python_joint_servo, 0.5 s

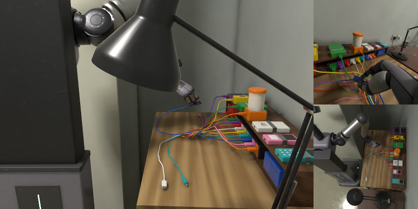R joints 152 45 -48 139 48 59 58, 147 -490 126, 28 -52 -81, -88 -47 -1, 2, tips 13 29 104, 15 49 105, 5 38 53, -8 35 48. Torso joints 829. Base. Camera -808 -350 392, 96 1 -28, 0 -100 -1
arm.servo_j([2.649, 0.784, -0.842, 2.422, 0.840, 1.027, 1.009])
arm.gripper.move(0.002)
arm.move_thumb(0.013, 0.029, 0.104)
arm.move_index(0.015, 0.049, 0.105)
arm.move_middle(0.005, 0.038, 0.053)
arm.move_ring(-0.008, 0.035, 0.048)
torso.move(0.829)
base.move(0.000, 0.000, 0.000)

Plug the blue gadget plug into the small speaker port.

arm.servo_j([2.621, 0.830, -1.279, 2.282, 0.614, 0.706, 1.241])
arm.gripper.move(0.000)
arm.move_thumb(0.015, 0.042, 0.099)
arm.move_index(0.016, 0.037, 0.101)
arm.move_ring(-0.008, 0.036, 0.047)
